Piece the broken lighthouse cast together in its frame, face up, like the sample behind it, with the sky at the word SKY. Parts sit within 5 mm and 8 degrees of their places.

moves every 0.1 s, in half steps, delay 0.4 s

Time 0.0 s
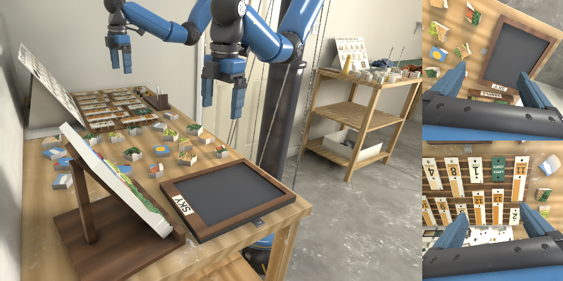C526 R415558511500600500567500426094e478525555 L509558407500600500567500426094e559525465

hold
B502502498
B507509494
B513517487
R500500494 B519524481
B524530478
L499504492 B527534475
B528535473
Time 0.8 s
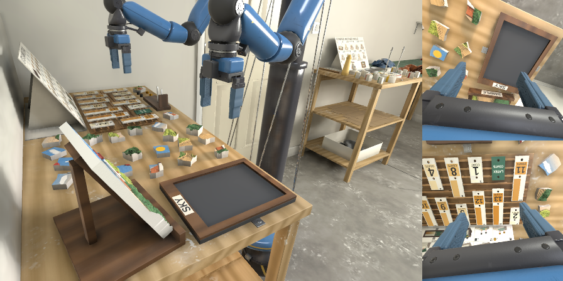C526 R415558511500600500566500425094e478525553 L507557406500600499566500425094e558525463

B528535473
B526532476
B522527479
B516520484
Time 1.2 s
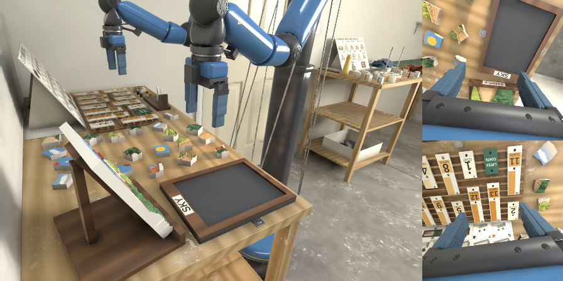C526 R413558504500600500560500420094e478525544 L497558392500600500560500420094e552525448

B510513490
hold
hold
R504498507498498501500 L499494509498498501500 B500500500
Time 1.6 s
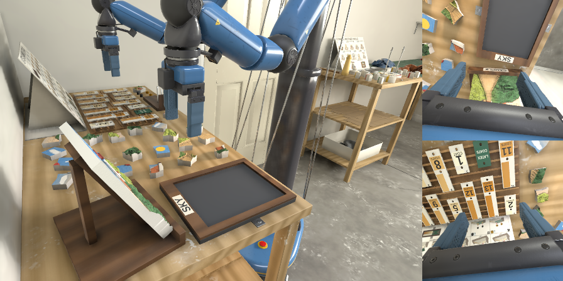C526 R410558498500600500554500416094e478524533 L486559381500600500555500416094e545525432

R510498499497484505500 L481496514499484504500
R520500483495464510500 L459502517501466508500
R537502471495438512500 L429504529500442513500
R552502466497418511500 L403500544501422516500
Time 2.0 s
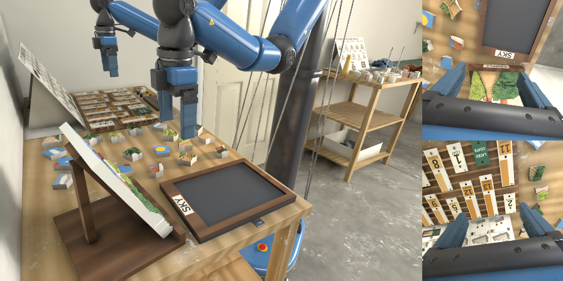C526 R410558498500600500554500416094e478524530 L485558380500600500554500416094e543525428

R561500466499408511500 L394498555504414520500
R563498467499404511500 L391496558505412523500
R563500467501404510500 L389498559510410524500
R562500465502404512500 L389498554514412525500
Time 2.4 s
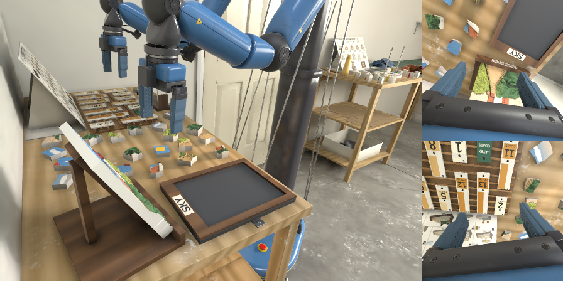C526 R416558493494600496580502440094e484528531 L473558385493600498578504438094e540524430

R562500463504404511500 L389498552517412526500
R562502463506404513500 L389498552519412527500
R562502465506404513500 L389498554524414528500
R565500467505404515500 L389498554526416529500
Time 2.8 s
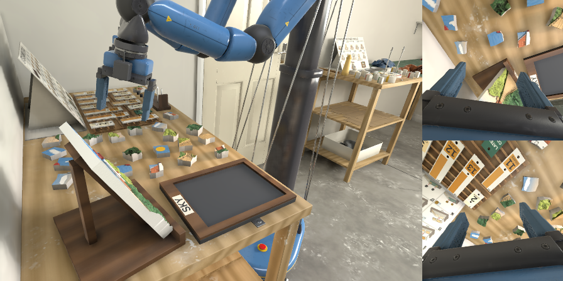C526 R429558486490599490599511508094e494533532 L448558397479598495598521501094e531520434

R565500467505404517500 L395496552526422528500
R561500466505406517500 L408496548525432526500
R557500467505412517500 L433496534521450520500
R552500471505422517500 L458498520515468514500
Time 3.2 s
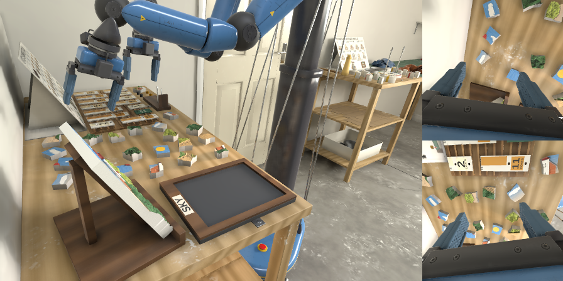C526 R443558478489598486566518573094e502536533 L424558409465593491570532564094e521513439

R539498477504442513500 L480498509506484506500
R525498486501464510500
R511500494499482504500
R504500499
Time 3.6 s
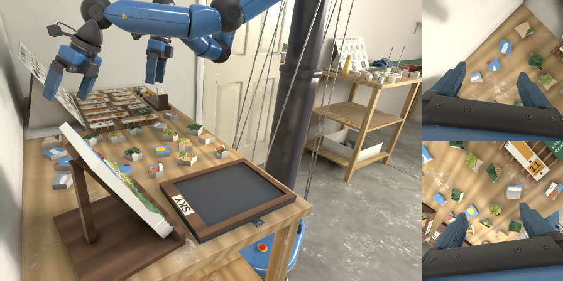C526 R456558471486597482502519598094e510538535 L406558418455588489529527592094e511502443

hold
hold
R511502494499518496500 L519500486502496499500
R527506487494540489500 L543500471503492497500
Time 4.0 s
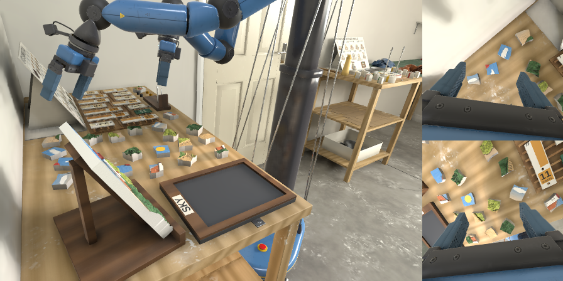C526 R461558468485597480477517596094e513539536 L405557418454588488525526593094e509500444

R548512480488566483500 L573502453504488494500
R561514474487588479500 L594500440506484492500
R567516472486596475500 L605500433508480491500
R566516470485596473500 L605500433508480491500
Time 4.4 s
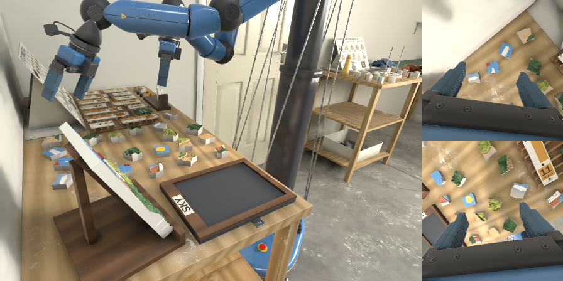C526 R462559468485597480487518598094e513539536 L407558416455588488523525594094e511502444

R564516471487596473500 L605504433505480490500
R564516471488596475500 L603504434505480490500
R565518473488598475500 L603502434505480490500
R565516473489598472500 L603500434505480490500
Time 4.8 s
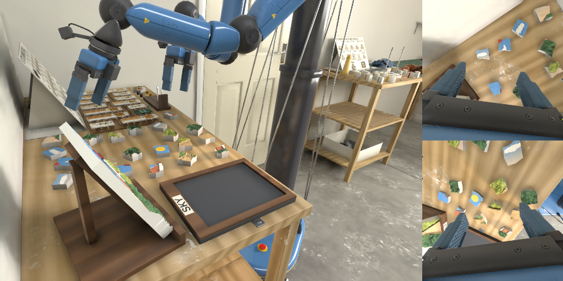C526 R476562462488597479552524582094e517540537 L428557403461591487512519597094e523515440

R564514471489596472500 L603500434503480491500
R564516471491596471500 L605502433503480489500
R563516474491594471500 L601502434503480489500
R561514474491588473500 L595502436501480491500
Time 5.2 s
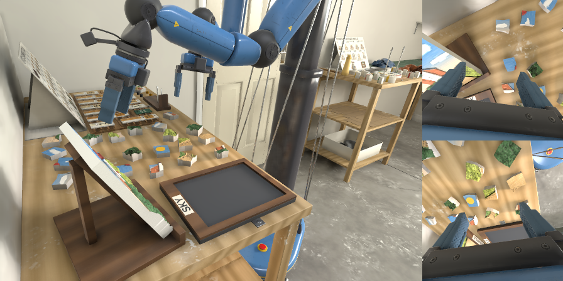C526 R490566456491597478596514522094e520540538 L450558389469594485498515599094e535523436

R550512478495572477500 L578500448502484493500
R533508485497550484500 L554500466501488496500
R517504493498528492500 L528500483501494496500
R506500498499510496500 L509500495
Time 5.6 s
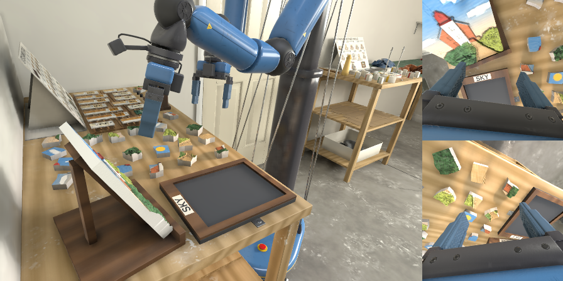C526 R504570449494597476588494453094e522540537 L472558375478596484484513598094e544527432

R501500502499502498500
L500498500
hold
R500498500
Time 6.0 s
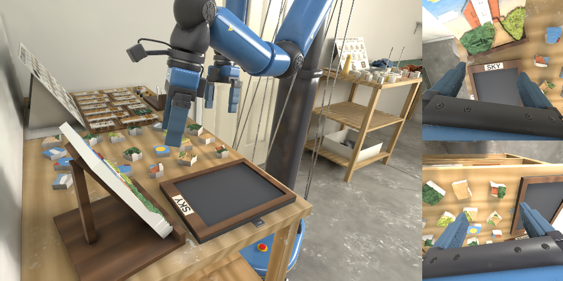C526 R510571446496597476567485427094e524540536 L483558368482597483478513597094e549528430

hold
R500498500
hold
L500498500
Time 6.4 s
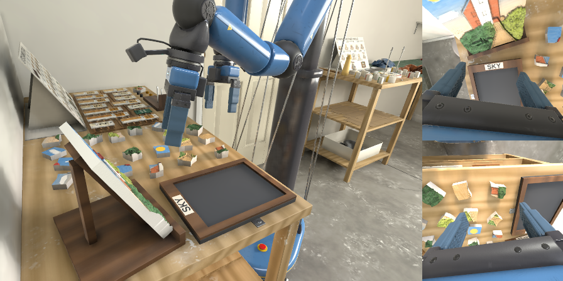C526 R510571447496597476567484427094e524540536 L483558368483597483478513597094e548528429

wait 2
R490498514 L481500514497506503500
R477500533501500502500 L460500532496514506500
R460500559502500506500 L432500555492526509500
R446500580502500506500 L408498574489534512500
